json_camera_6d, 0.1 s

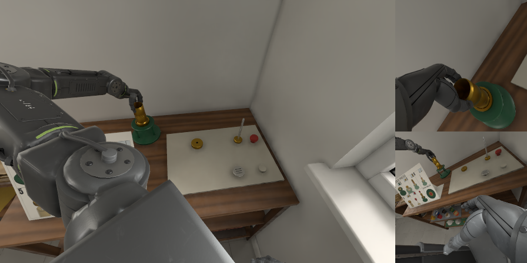R 137 335 354, -89 41 20, 2 -42 91, 81, tips 13 -10 103, 18 89 104, 3 89 105, -11 90 102, -24 88 86. L -277 -114 770, -1 69 73, -21 71 -67, 45, tips 13 -11 104, 17 -69 105, 3 -68 106, -11 -60 102, -23 -62 92. Base. Head 50 47. Camera 1502, 0 -68 -74
{"right": {"position": [0.137, 0.335, 0.354], "rotation": [-0.453, -0.814, -0.364, 0.018, -0.417, 0.909], "gripper": 0.081, "thumb": [0.013, -0.010, 0.103], "index": [0.018, 0.089, 0.104], "middle": [0.003, 0.089, 0.105], "ring": [-0.011, 0.090, 0.102], "little": [-0.024, 0.088, 0.086]}, "left": {"position": [-0.277, -0.114, 0.770], "rotation": [0.978, 0.159, -0.136, -0.209, 0.711, -0.672], "gripper": 0.045, "thumb": [0.013, -0.011, 0.104], "index": [0.017, -0.069, 0.105], "middle": [0.003, -0.068, 0.106], "ring": [-0.011, -0.060, 0.102], "little": [-0.023, -0.062, 0.092]}, "base": [0.000, 0.000, 0.000], "head": [0.880, 0.823]}

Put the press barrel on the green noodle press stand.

{"right": {"position": [0.138, 0.335, 0.354], "rotation": [-0.452, -0.814, -0.365, 0.018, -0.418, 0.908], "gripper": 0.081, "thumb": [0.013, -0.010, 0.103], "index": [0.018, 0.089, 0.104], "middle": [0.003, 0.089, 0.105], "ring": [-0.011, 0.090, 0.102], "little": [-0.024, 0.088, 0.086]}, "left": {"position": [-0.277, -0.116, 0.770], "rotation": [0.796, 0.448, -0.406, -0.605, 0.580, -0.546], "gripper": 0.030, "thumb": [0.014, -0.034, 0.099], "index": [0.017, -0.052, 0.103], "middle": [0.004, -0.057, 0.104], "ring": [-0.010, -0.058, 0.101], "little": [-0.023, -0.062, 0.092]}, "base": [0.000, 0.000, 0.000], "head": [0.878, 0.823]}
